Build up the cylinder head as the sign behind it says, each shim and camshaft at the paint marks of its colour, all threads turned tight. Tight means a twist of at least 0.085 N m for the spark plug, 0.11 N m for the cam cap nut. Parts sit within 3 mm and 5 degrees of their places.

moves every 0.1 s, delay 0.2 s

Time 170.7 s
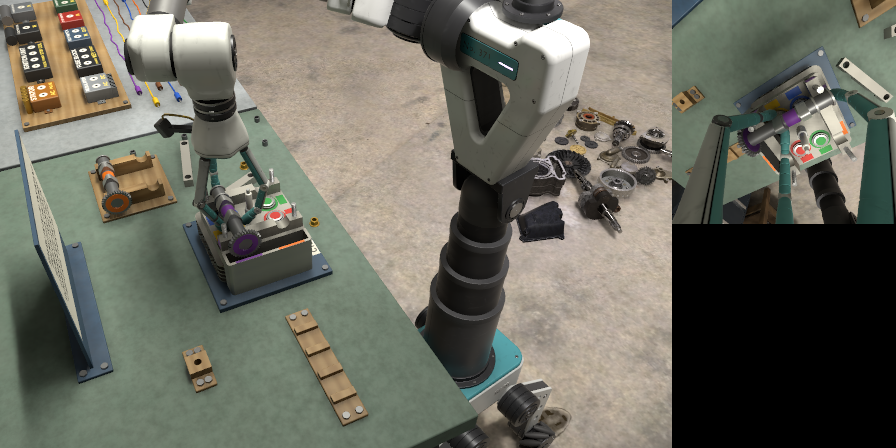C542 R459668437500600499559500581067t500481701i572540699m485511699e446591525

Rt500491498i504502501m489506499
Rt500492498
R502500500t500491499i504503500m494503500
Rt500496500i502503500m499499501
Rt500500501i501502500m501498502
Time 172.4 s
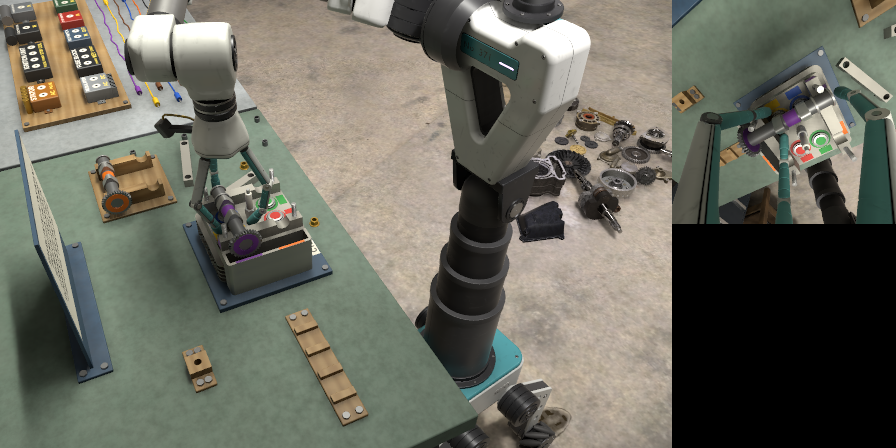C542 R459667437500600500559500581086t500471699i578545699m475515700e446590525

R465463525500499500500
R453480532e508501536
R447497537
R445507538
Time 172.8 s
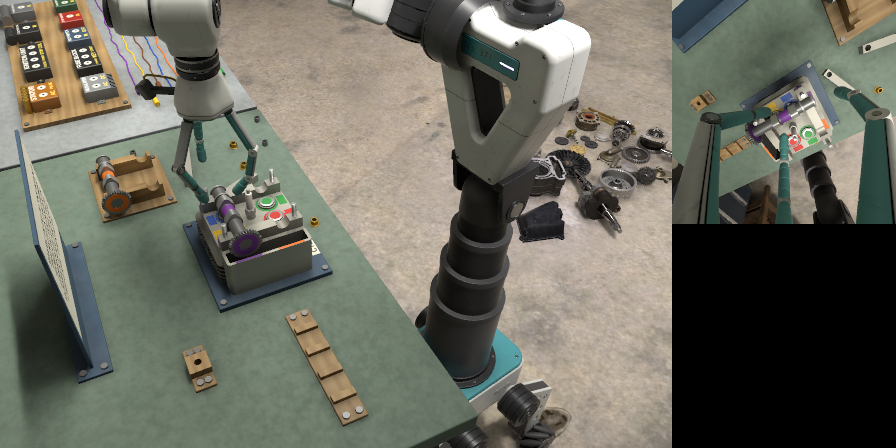C542 R452652441500600499559500581086t500471699i578545699m475515700e447586530

R445512538
R445515538
R445515538
R445515538
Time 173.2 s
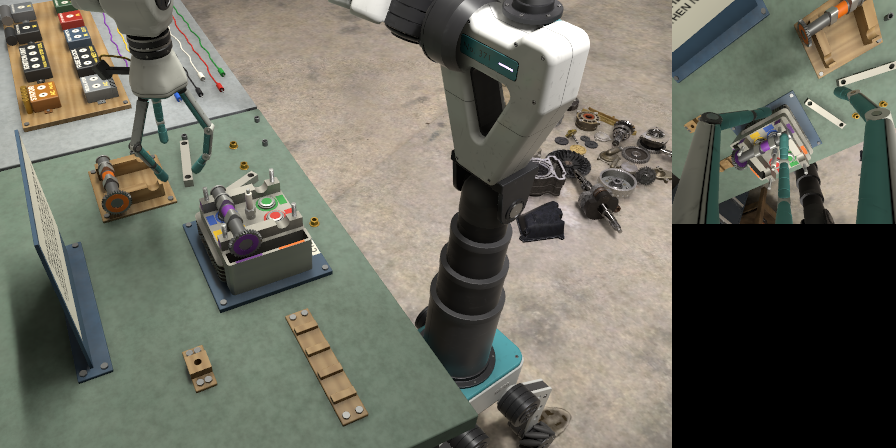C542 R434653454501600499558500582086t500471699i578545699m475515700e450590541

R445515538e505509516
R445516537500499501500
R447520536
R451525534
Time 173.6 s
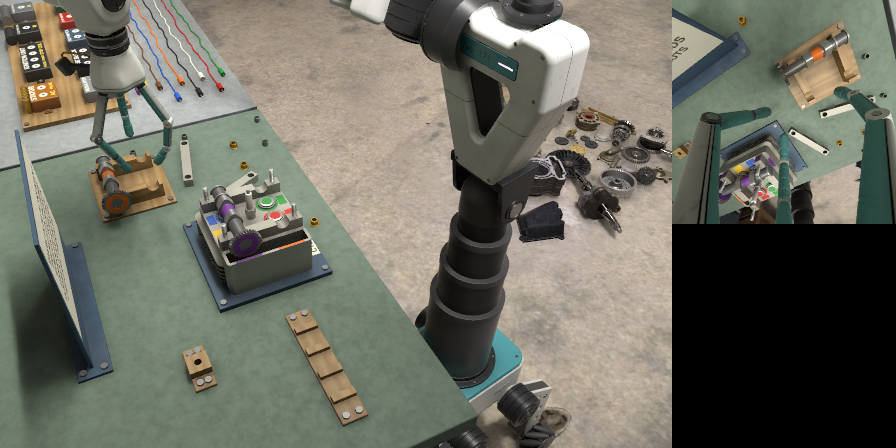C542 R414659467501600499558500581086t500471699i578545699m475515700e452594548

R461529527
R474530518
R487521509
hold
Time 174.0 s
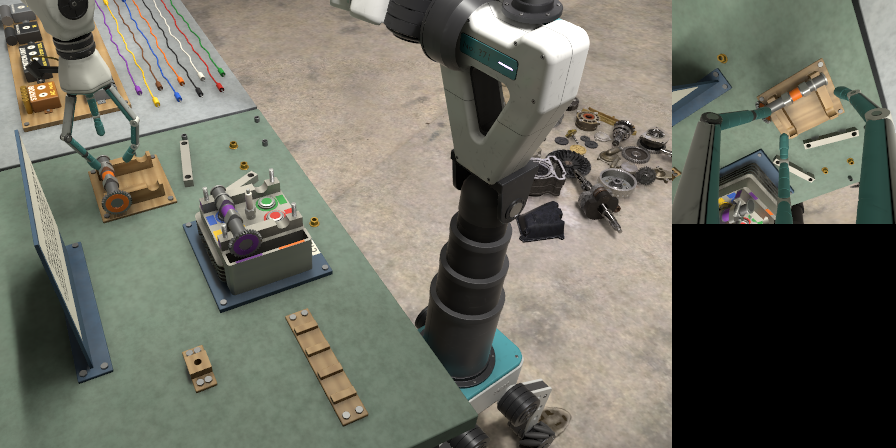C542 R397667479501600499557500582086t500471699i578545699m475515700e452598550

hold
R502499499501500501500
R502499499
hold
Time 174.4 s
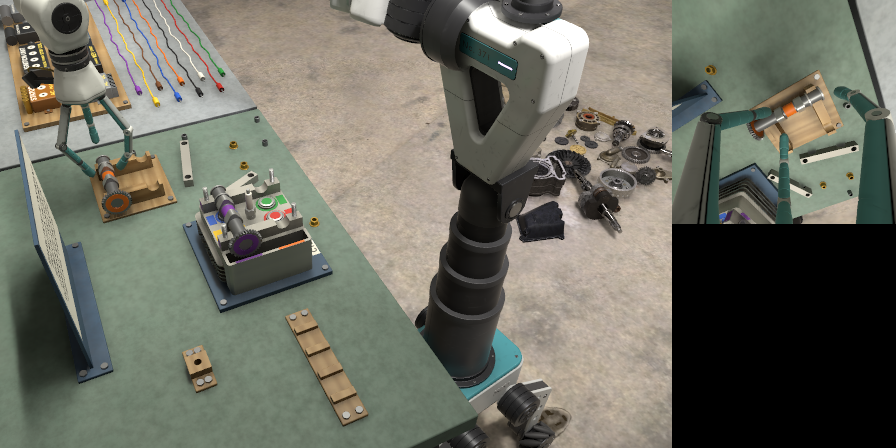C542 R393673481501600499557500582086t500471699i578545699m475515700e452600550

R502500500
R503503500
R503508500
R502514499
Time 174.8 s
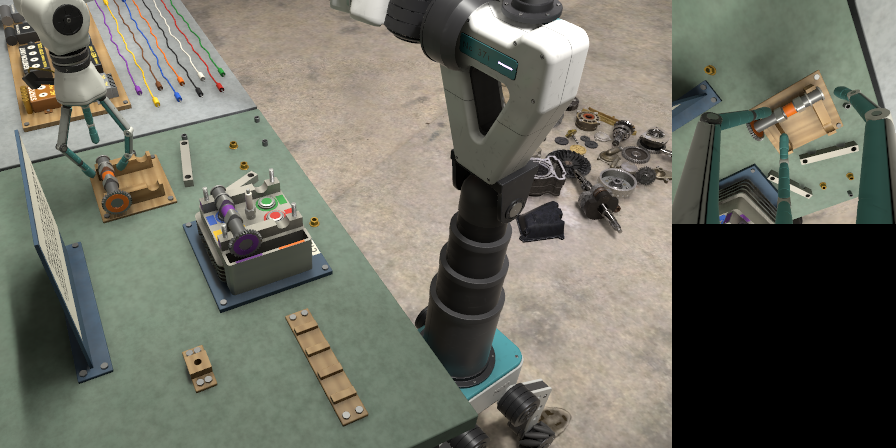C542 R393673481500600500557500582086t500471699i578545699m475515700e451600549

R501517499
R501518499
R502518500
R502516500
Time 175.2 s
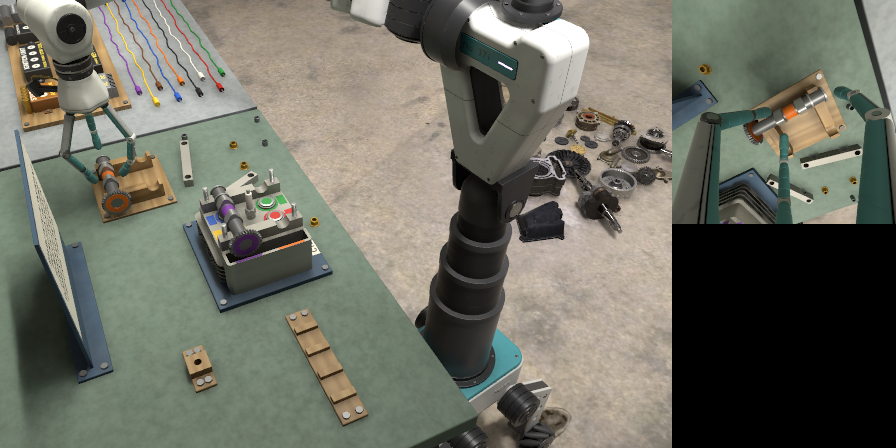C542 R394678481500600500557500582086t500471699i578545699m475515700e451601549

R502512500
hold
hold
hold
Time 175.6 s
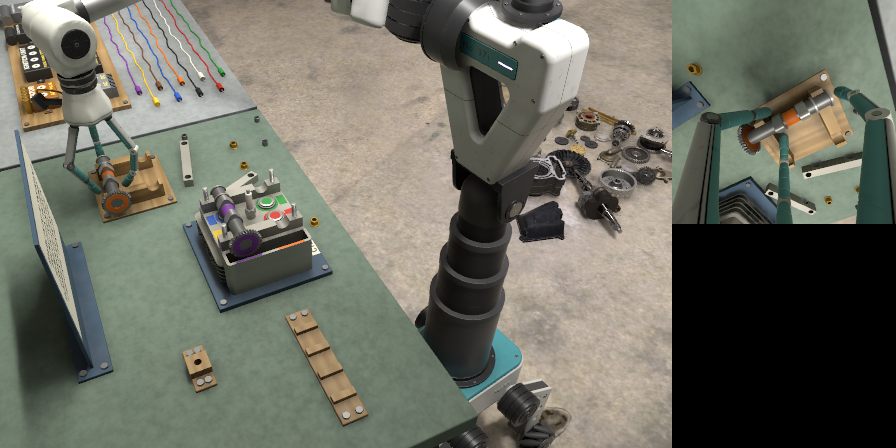C542 R394684481500600500557500582086t500471699i578545699m475515700e451603549

hold
Rt500511501i494497500m511493500
Rt500513500m517490496
Rt500514499i494497500m517490495
Rt500516497i497498500m518489493
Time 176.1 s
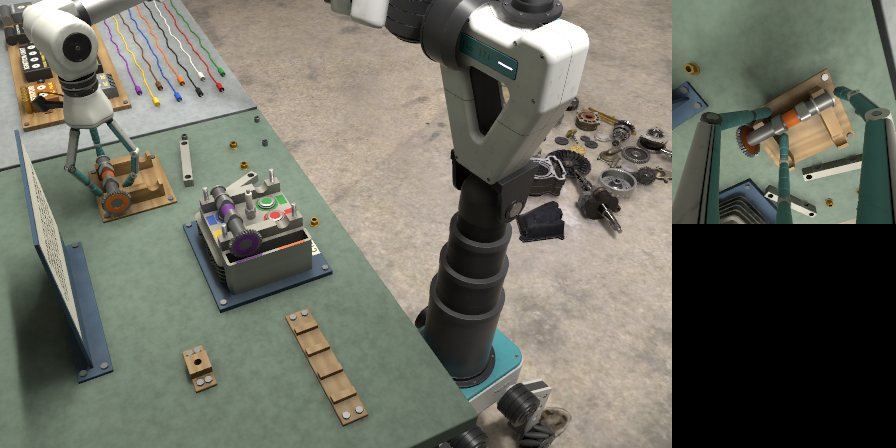C542 R394685481500600500557500582081t500473700i577544700m477513700e451604549

Rt500518496i497498500m518489493
Rt500516496i495497501m517488493
Ri492496501m516486493
Rt500514496i490495502
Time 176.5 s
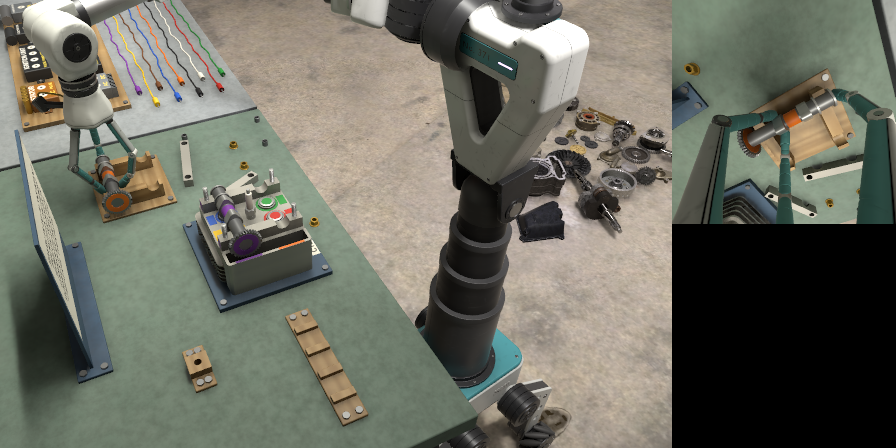C542 R394685481500600500557500582068t500482701i573542699m485512699e451604549

Ri487493502
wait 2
R503484500
R505470498e502489502
R514454494e503484503
R526447489e504482504
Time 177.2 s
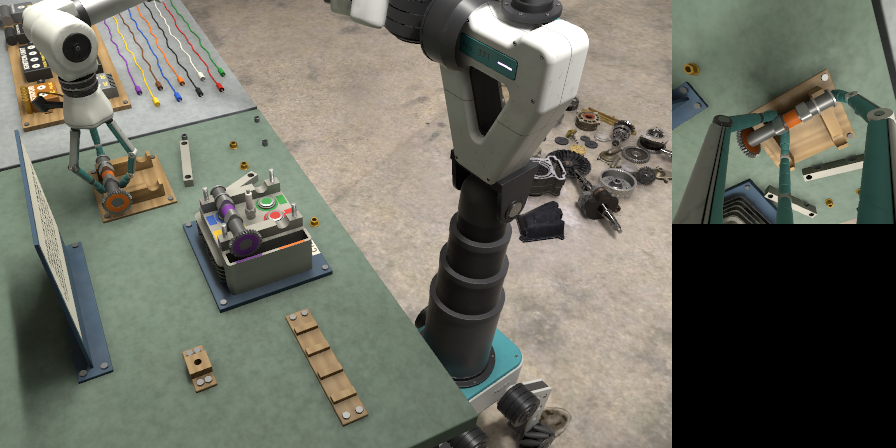C542 R394684481500600500557500582067t500482701i571541699m484511699e451604550

R537446484
R545450480500500500500
R551457478
R554462476
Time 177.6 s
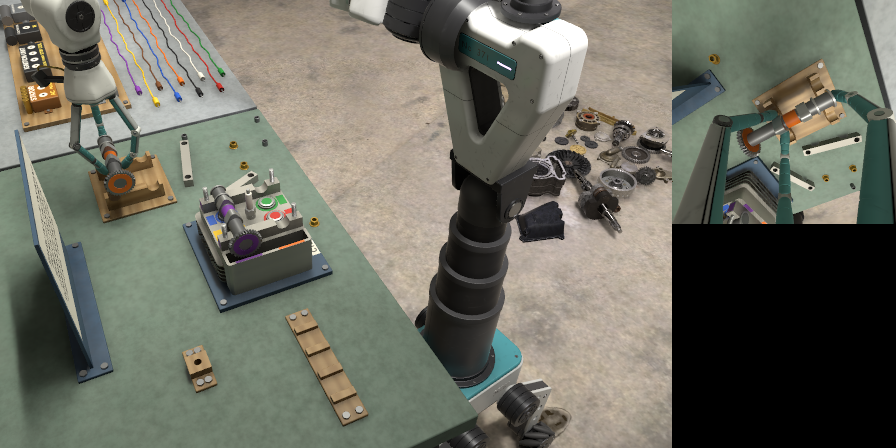C542 R400669478500600500557500582067t500482701i571541699m484511699e452598551

R556466476
R558468475
R559471475e499488492
R560474475e499485490
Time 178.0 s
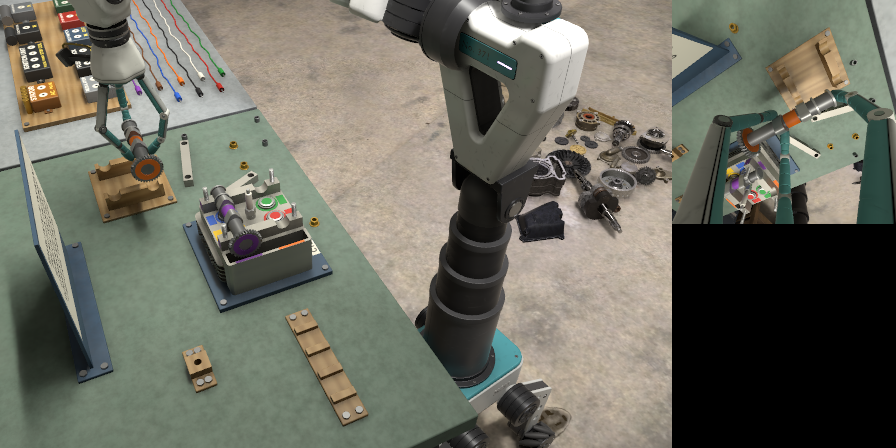C542 R417656470500600500557501582067t500482701i571541699m484511699e453594551

R560478474
R561481474
R562485473
R562488473
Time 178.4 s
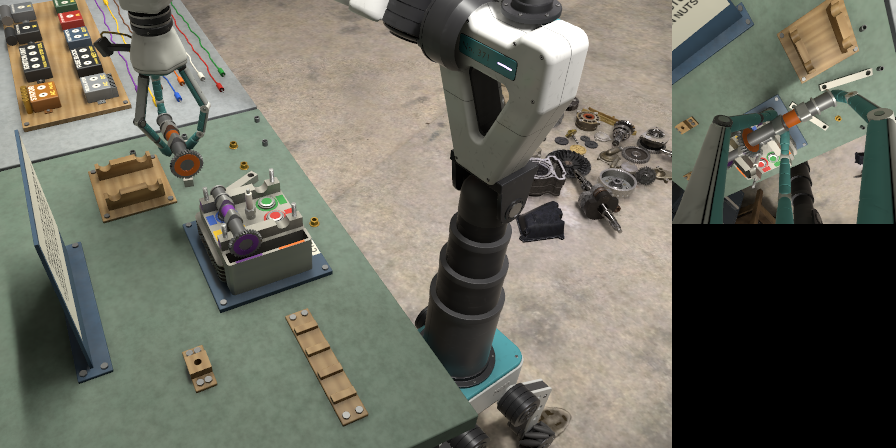C542 R437648462499600500557501582067t500482701i571541699m484511699e453589548

R562495473
R561503474e494491473
R555517477e494495473
R546530481e494501476
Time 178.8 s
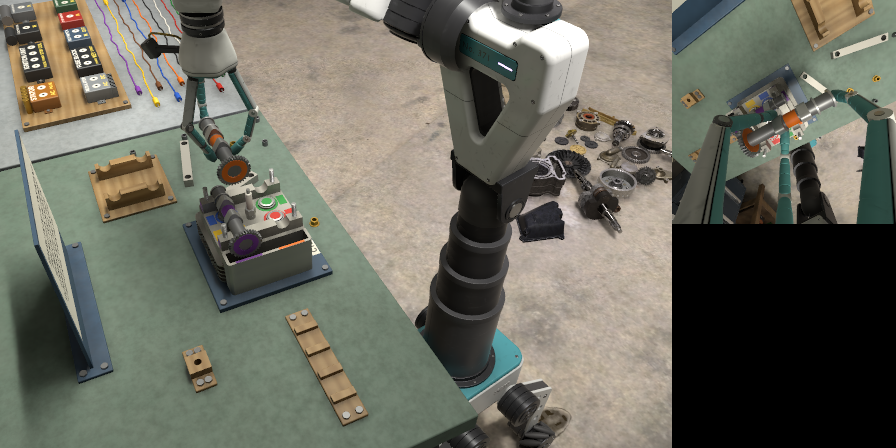C542 R457645452499600500557501582067t500482701i571541699m484511699e451585539

R531537488
R518536493
R508524498
R504511500
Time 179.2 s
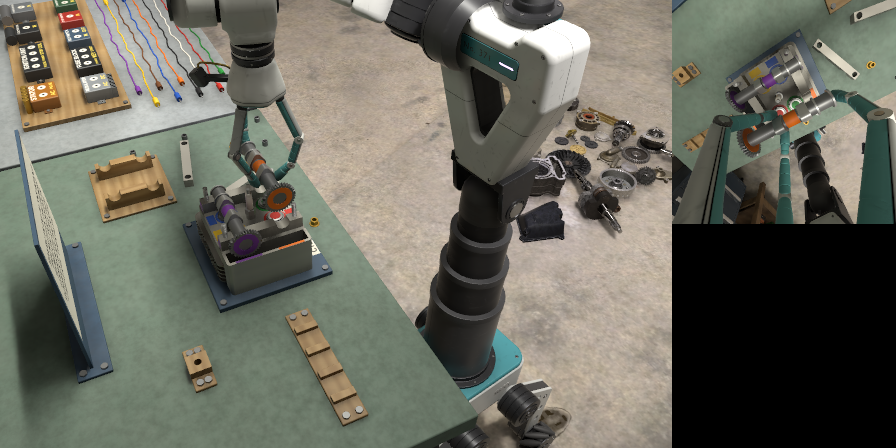C542 R473654445500600500557500582067t500482701i571541699m484511699e448584530

hold
R502498500
hold
hold
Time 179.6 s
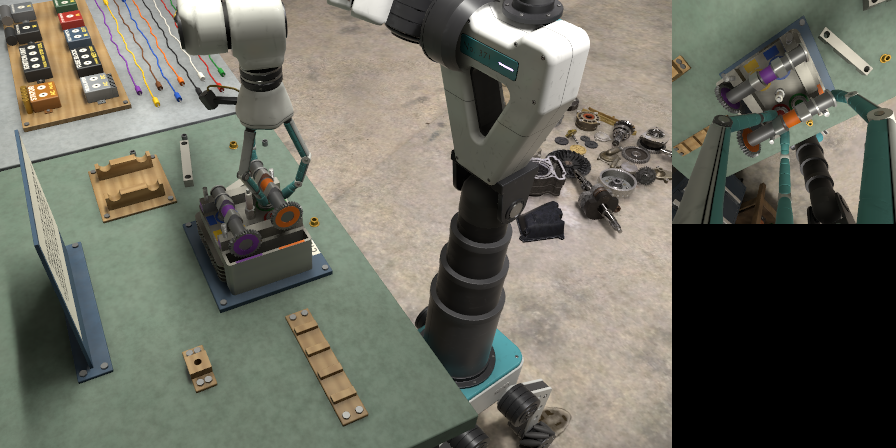C542 R475661445500600500557500582067t500482701i571541699m484511699e447586529

R502500499
R502504499
R502511499
R501515499
R501515499
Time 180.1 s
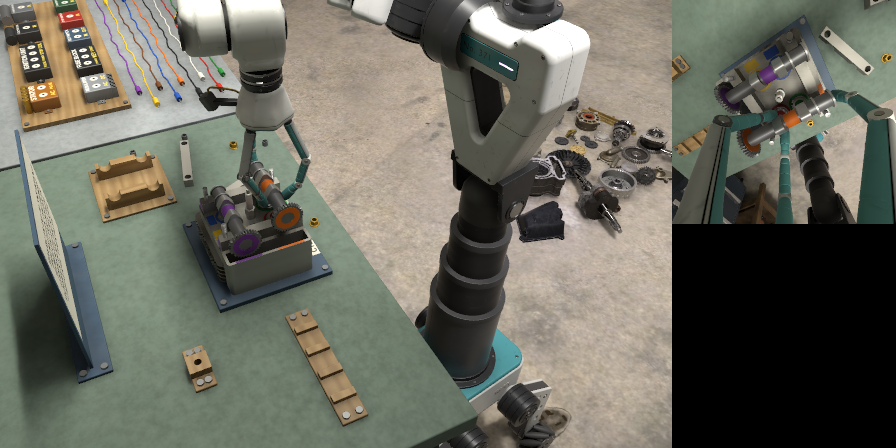C542 R475662445500600500557500582067t500482701i571541699m484511699e447587529

R502511499
hold
hold
hold
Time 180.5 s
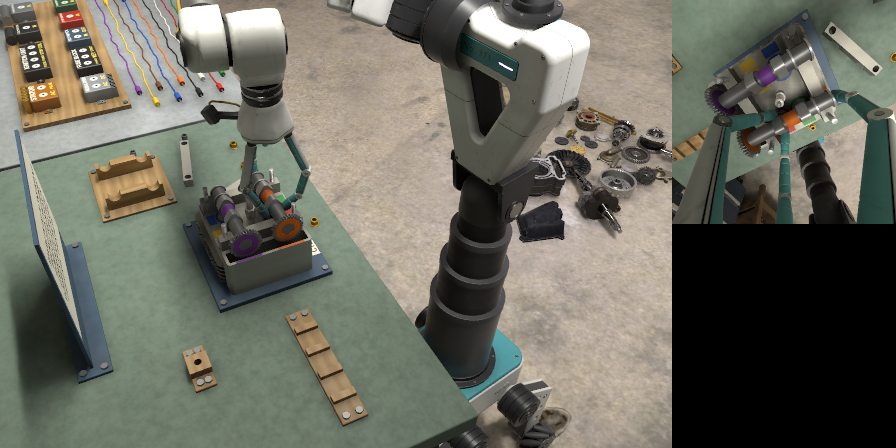C542 R475667444500600500557500582067t500482701i571541699m484511699e446590528

hold
Rt500489499i505503500m488507499
Rt500491498i504502501m489506499
Rt500492498m489506499
R501501500t500490500i505503500m493504501
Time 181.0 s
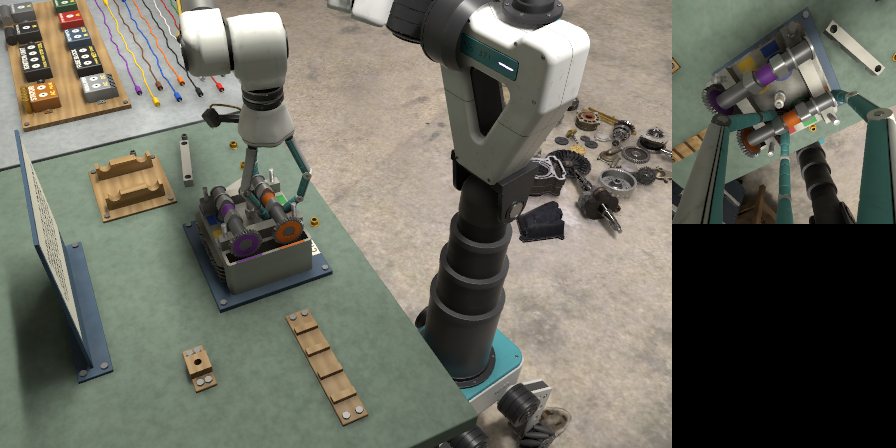C542 R475668444500600500557500582073t500478700i572542699m481513698e446590528

Rt500496501i503502500m500499502
Rt500499501i502501500
Rt500503500m503497501
Rm502498500
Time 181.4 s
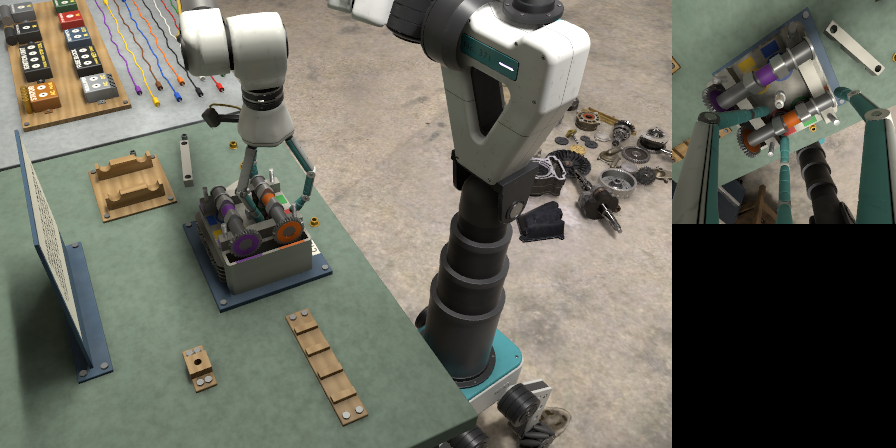C542 R475668444500600500557500582090t500468700i578545699m472517699e446590528

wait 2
R502484500t500503500i495497500m503498500
R502468501i491494500e505485506
R500451507i490494500
R500445516500498500500i490494500
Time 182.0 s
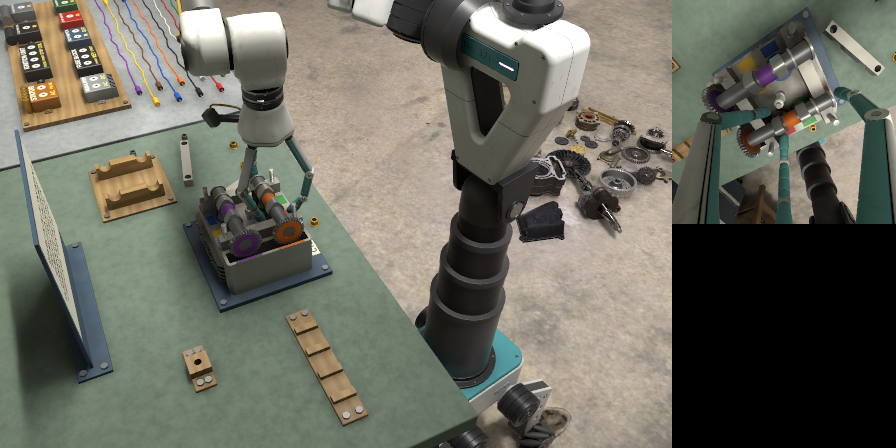C542 R475667444500600500557500582085t500471700i577544700m475514700e446590528

R497453533500496500500i490495500
R495469548500494500500i490494500
R493492559501493500500i490494500
R492509563501492500500i490494500
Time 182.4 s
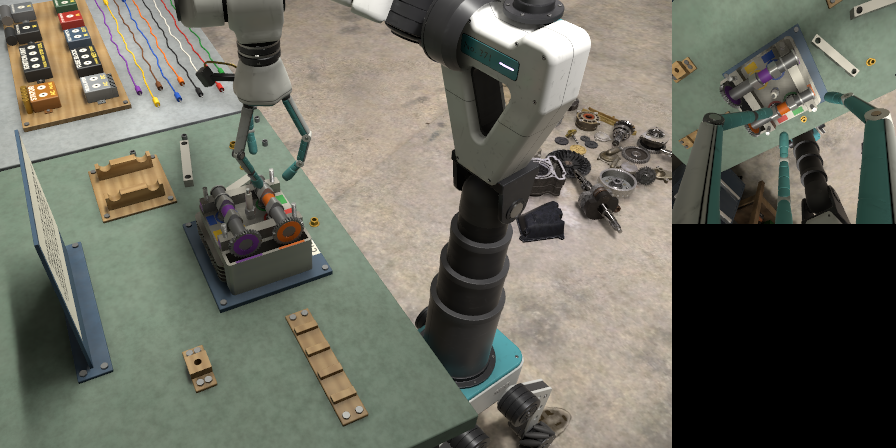C542 R474651449500600499556501583071t500473700i563536700m477513700e449584534

R492520563501492500500i490494500
R493524562501492500500i490494500
R493525562501493500500i490494500
R493526562501493500500i490494500
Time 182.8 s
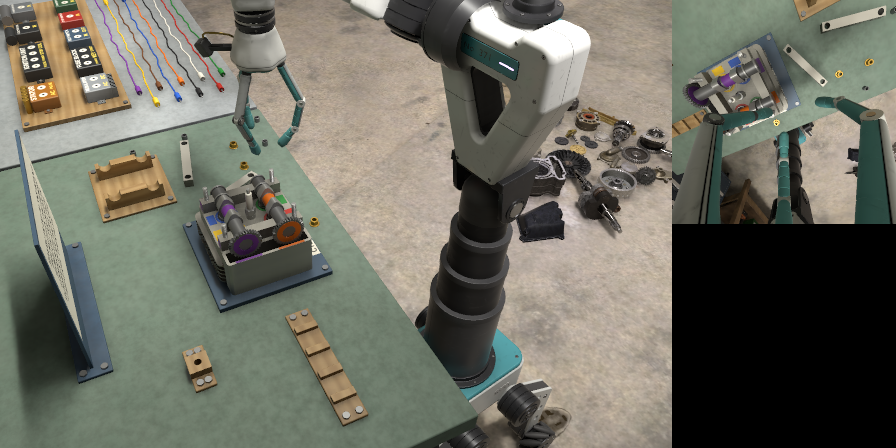C542 R471650467500600499549501587062t500473700i552530700m477513700e456591556

R493526562501493501500i490494500
R493527562501492501500i489494500
R493527561501492501500i489494500e566536552
R493528561501492500500i489494500e568535548
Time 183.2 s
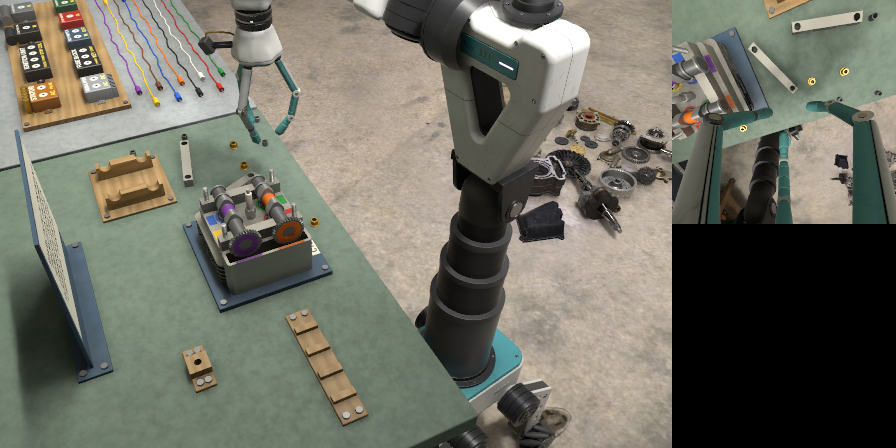C542 R468661491500600499540500591051t500473700i538522700m477513700e471604578

R494531558500492500500t500504499i497498499m504498499e569535539
R494535554501493500500t500510497i491495497m512493496e565530532
R496536541501495500500t500499500i497498500m499500500e552523522
R497534527501497501500t500496501e538513515
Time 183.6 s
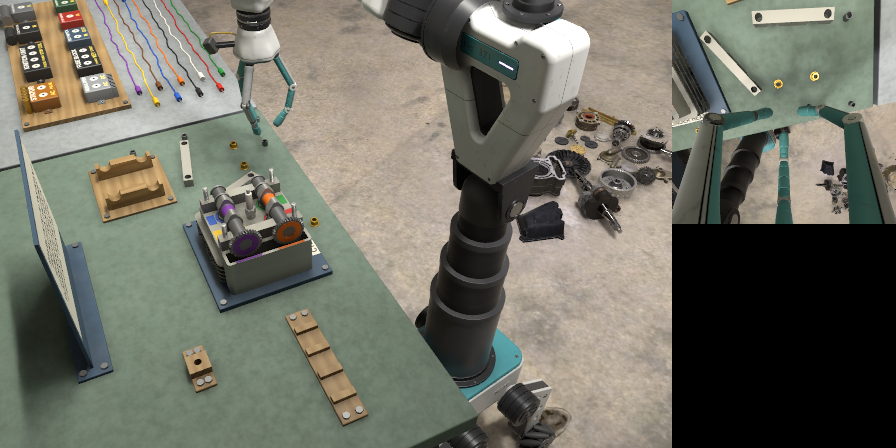C542 R465671512500600499532500595041t500474700i526515700m478513700e493615595

R499523514e523506508
Re512502504
R501502501500499500500m499501500
hold
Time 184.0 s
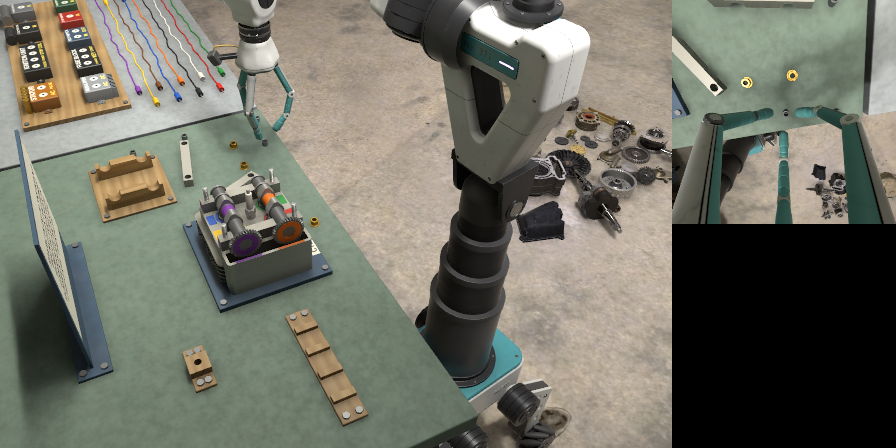C542 R464682524500600500527500596039t500474700i523513699m478512699e507621600

R501499499
hold
Rt500508500i492496500m508496500
hold
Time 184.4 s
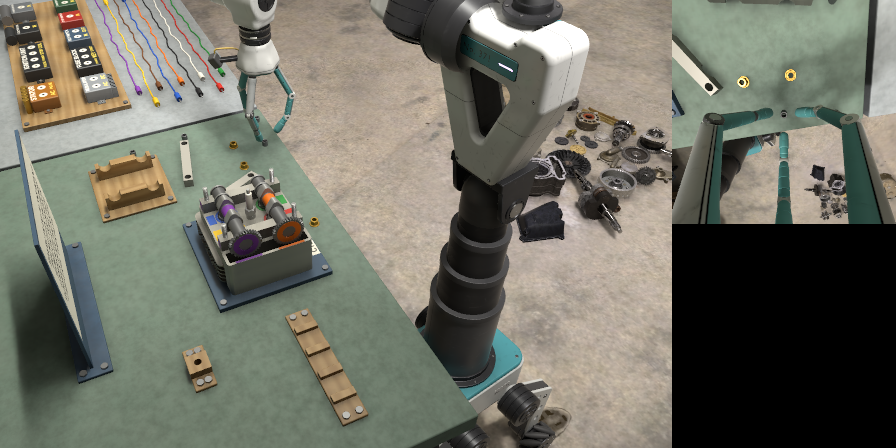C542 R464683524500600500526500596040t500474700i523513699m477513699e507621601

hold
hold
hold
hold
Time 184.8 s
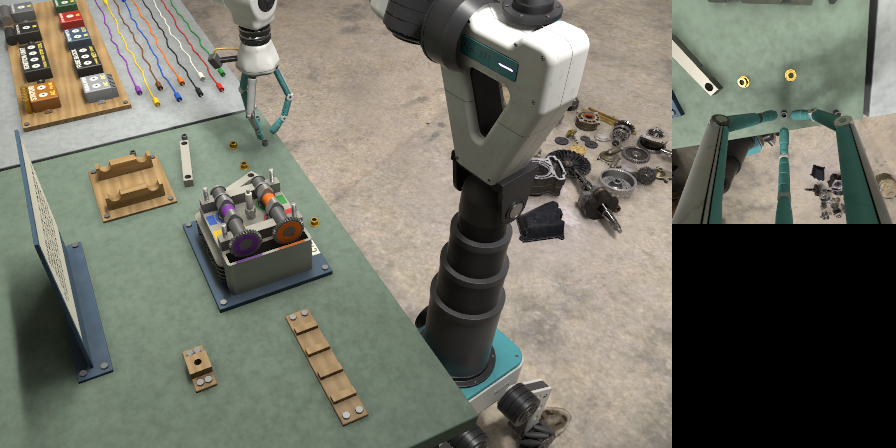C542 R464683524500600500526500596023t500482700i515509699m485509699e507621601

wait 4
R501501499t500501500m500499500
R501504499
R502509499
R502513499
R502514499
R501514499
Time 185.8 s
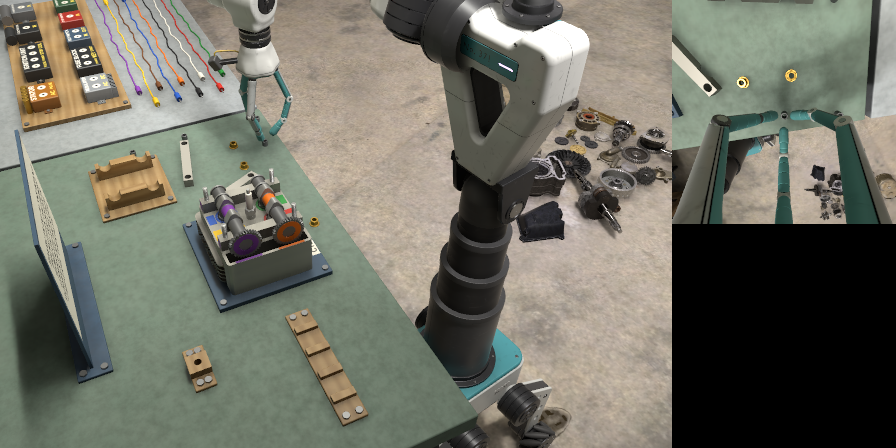C542 R464684524500600500526500596022t500483700i515509699m485508699e507621601

R501509500
hold
hold
hold
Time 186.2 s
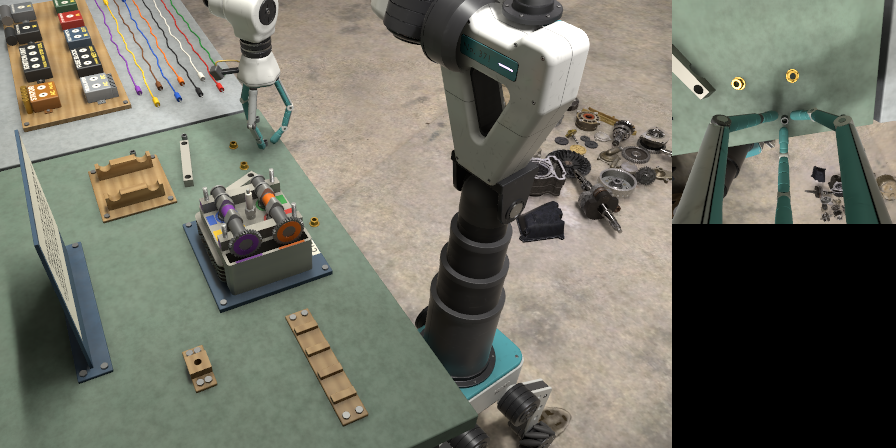C542 R464690524500600500526500596022t500483700i515509699m485508699e508620601

Rt500503500i498499500m502499500
Rt500505500i496497500m504498500
Rt500505500m504498500
Rt500505500i496497500m504498500
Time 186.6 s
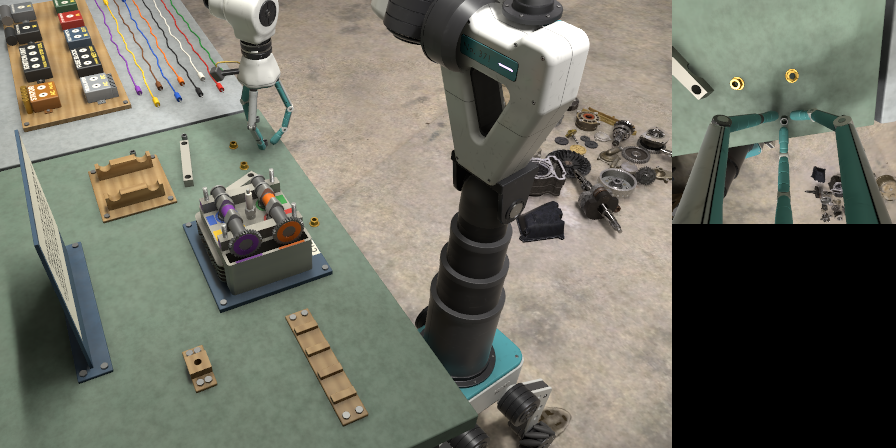C542 R464690524500600500526500596019t500485700i514508699m486508699e508620601

Rt500505500i496498500m504498500
Rt500505500i496498500m504498500
Rt500502499i497499499m502499499
Rt500505498i492495497m507496497
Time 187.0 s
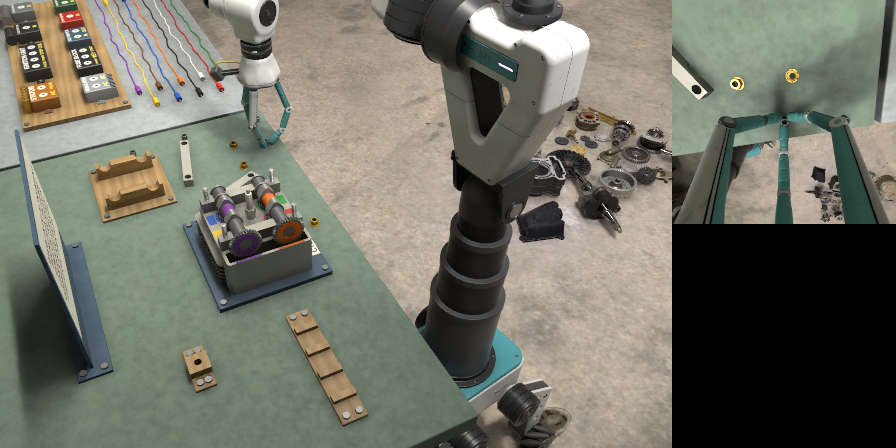C542 R464690524500600500526500596009t500490700i510506700m490506700e508620601

R501497499t500506497i491494496m509495496e502505499
R502487495
R503476490
R505466477500499500500
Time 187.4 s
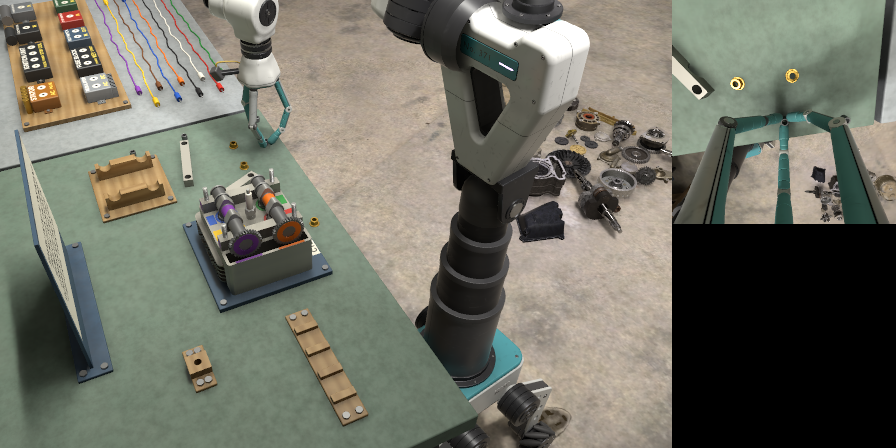C542 R464690524500600500526500596008t500491699i510505700m490506699e508621601

R506461464500497500500i491496496
R508461453500496500500
R509464447501495500500
R511467444500495500500
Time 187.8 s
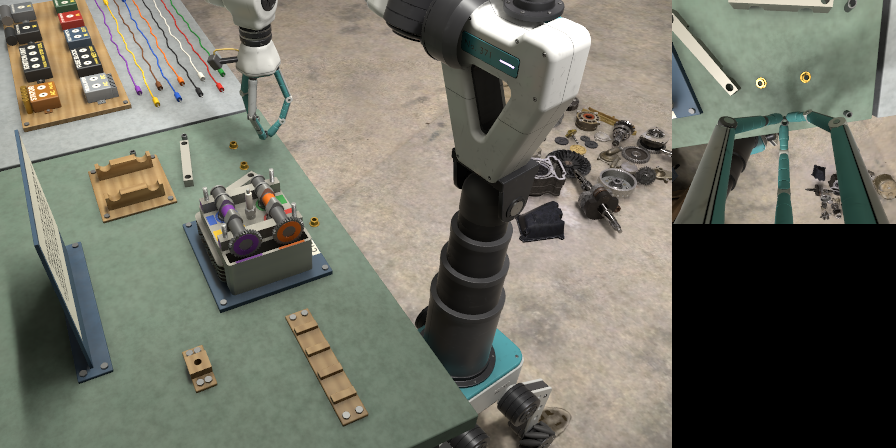C542 R465679516500600500525500597007t500491699i509505699m490505699e500618598

R511469443500495500500
R511469443500495500500
R511469443500495500500
R511470442499495500500e458467448
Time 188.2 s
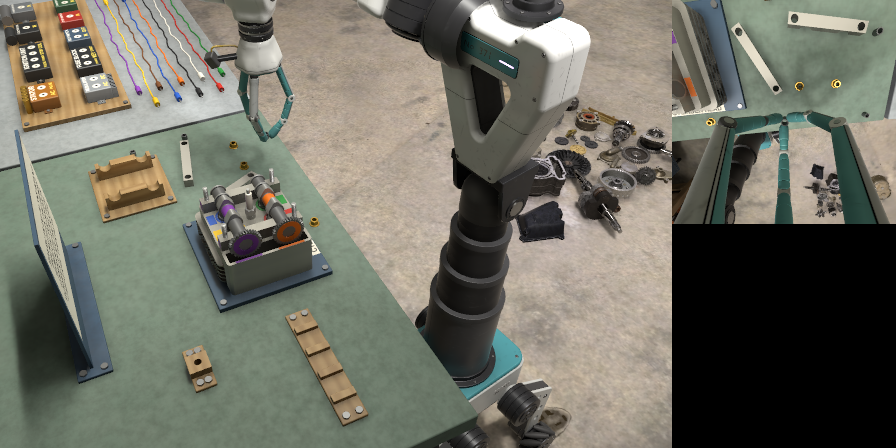C542 R468668497500600500519500598007t500491699i509506699m490505699e479608586

R511471442499495500500e463467447
R511472443499495500500
R511475445499495500500
R510487454500496500500
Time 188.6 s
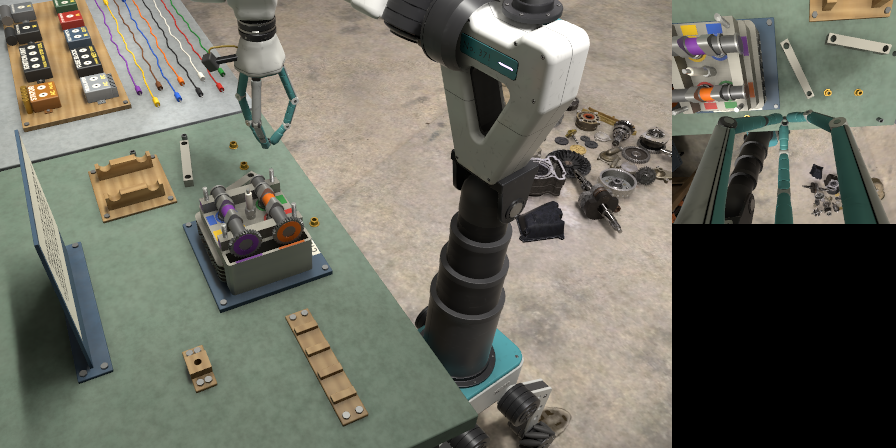C542 R471658477500600500513500599007t500491699i509506699m490505699e462596567

R508498465
R505503480
hold
R502500498499500500500
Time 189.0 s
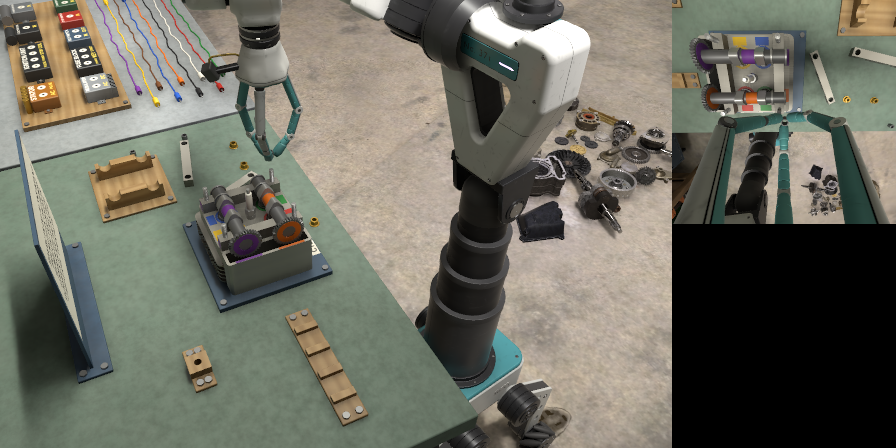C542 R473654462500600501509499600007t500491699i509506699m490505699e453588548

hold
hold
R501501499
R501504498
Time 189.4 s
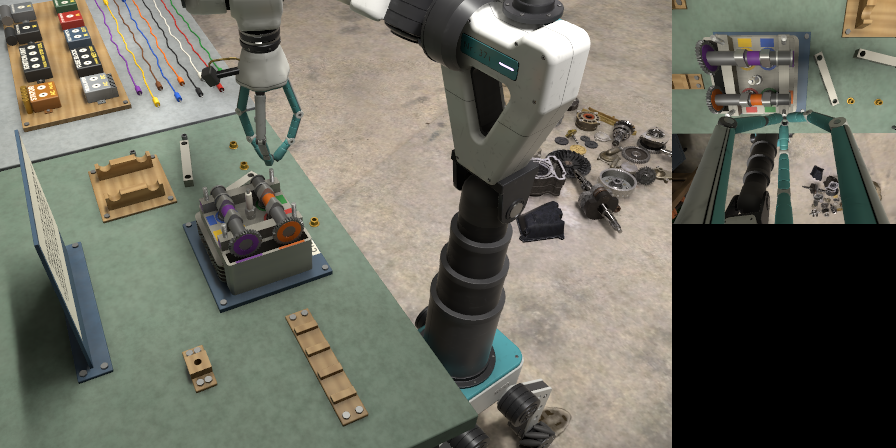C542 R473655461500600500509500600007t500491699i509506699m490505699e452588546

R501508498
R501511499
R502514499
R502514500
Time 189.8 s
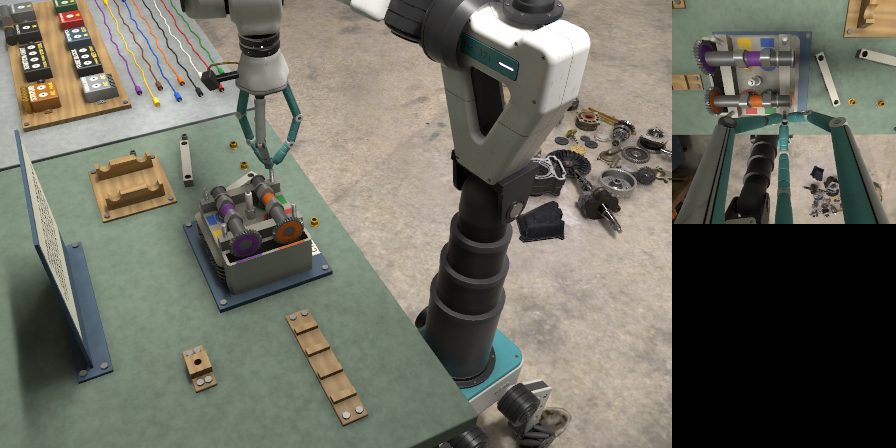C542 R473657461500600500509500600007t500491699i509506699m490505699e452589546

R502513500
R501511500
R501508499i492495497m510496496
hold
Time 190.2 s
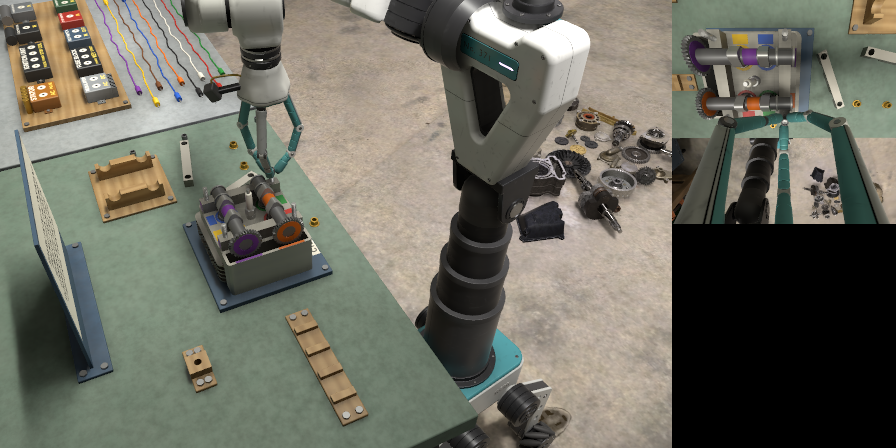C542 R473661461500600500509500600007t500491699i509506699m490505699e452591546

hold
hold
hold
Rt500502499i496498498m504498498
